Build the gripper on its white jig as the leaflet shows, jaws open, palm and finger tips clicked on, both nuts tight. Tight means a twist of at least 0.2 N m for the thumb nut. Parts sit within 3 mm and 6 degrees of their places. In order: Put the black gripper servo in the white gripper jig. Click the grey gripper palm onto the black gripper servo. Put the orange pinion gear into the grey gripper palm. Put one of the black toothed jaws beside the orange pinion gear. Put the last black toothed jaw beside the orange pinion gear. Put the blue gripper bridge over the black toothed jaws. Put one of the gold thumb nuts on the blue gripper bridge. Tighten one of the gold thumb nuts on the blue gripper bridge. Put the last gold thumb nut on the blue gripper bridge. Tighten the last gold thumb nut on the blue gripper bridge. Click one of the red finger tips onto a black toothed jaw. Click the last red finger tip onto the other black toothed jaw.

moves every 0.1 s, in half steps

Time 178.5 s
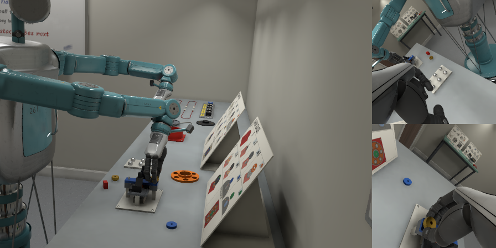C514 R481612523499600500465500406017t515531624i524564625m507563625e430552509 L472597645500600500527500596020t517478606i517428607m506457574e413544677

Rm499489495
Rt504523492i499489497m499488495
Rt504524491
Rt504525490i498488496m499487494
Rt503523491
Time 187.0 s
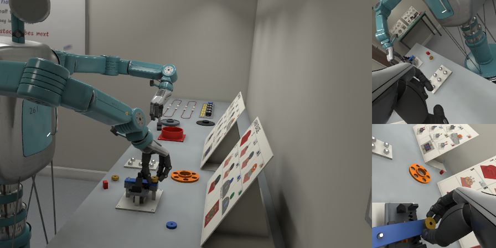C514 R481612523500600500579500561021t515528625i524565626m506565625e421533456 L472597644500600500527500596020t517478606i517428607m506457574e413544677

R497502501500528500500t502518494i499490497m500493497e499512497
R498502499500556500500t504532487i498484494m499487494
R500500500500576500500t505534484i497482492m499484492
R501498503500590500500t505533486i497481493m499484493
R501498503500598500500t506531486e527516550
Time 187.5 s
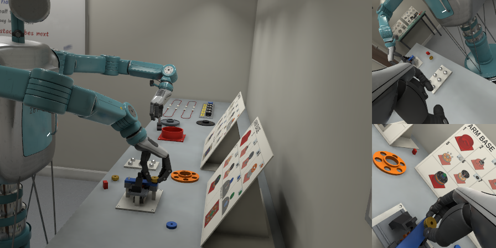C514 R481613523499600500600501505016t513532624i525562625m506563624e423539459 L472597644500600500527500596020t517478606i517428607m506457574e413544677

R502496501499600497500t506531487i497482494
R502496501498600499500t507529488i496485494m500487494e532514577
R502498501498600499500t507525491i496487495m500490496
R502498501498602499500t506520493i497489496m500492497e524520585
R502498501498602499500t506517495i497491497m500494498
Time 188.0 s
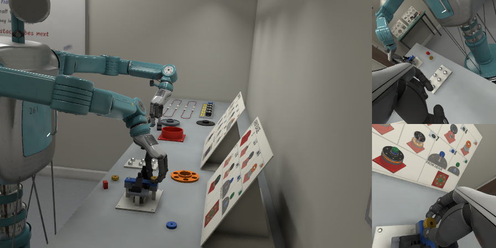C514 R481613523500600500564500423016t514531624i525562625m506563624e430543478 L472597644500600500527500596020t517478606i517428607m506457574e413544677

R502498501498600499500t505515495i498491497
R500498500500600500500t505514496i498492497m500495498e507524587
R502498501500598500500
R501498503500588500500t504518494i498489496m500493497
R500500500500580500500t505522492i497488496m500491496
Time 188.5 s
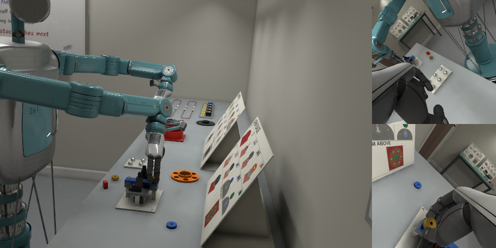C514 R481612523500600500483500401017t515531624i525563625m505563624e432550500 L472597644500600500527500596020t517478606i517428607m506457574e413544677

R500500500500558500500t505524491i497486496m500490496
Rt505526490i497486495m500489496
R500498500498506499500i497484495
hold
Rt504524491i497485495m500490496
Rt504522492i498486495m500491496
